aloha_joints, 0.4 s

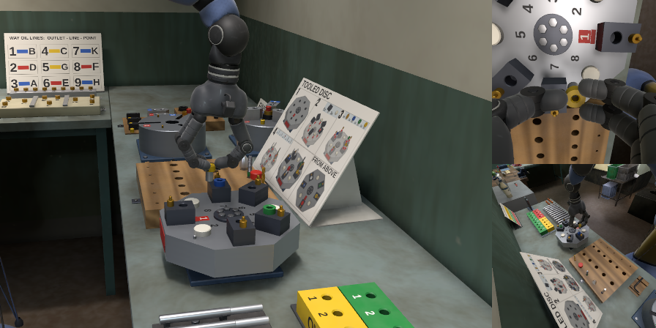R joints 9 131 -23 110 -70 38 -52, 434 -737 977, -10 6 -99, -90 43 12, 11, tips 0 -18 158, 15 14 160, -15 17 161. Torso joints 497. Camera -167 -1609 1356, 59 74 -33, 79 -61 3
[0.152, 2.278, -0.408, 1.914, -1.220, 0.665, -0.910, 0.08, 0.000, -0.018, 0.158, 0.015, 0.014, 0.160, -0.015, 0.017, 0.161, 0.497]

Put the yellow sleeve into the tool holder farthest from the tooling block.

[0.132, 2.288, -0.524, 1.744, -1.225, 0.697, -1.089, 0.00, 0.000, -0.009, 0.154, 0.015, 0.007, 0.156, -0.015, 0.007, 0.155, 0.497]
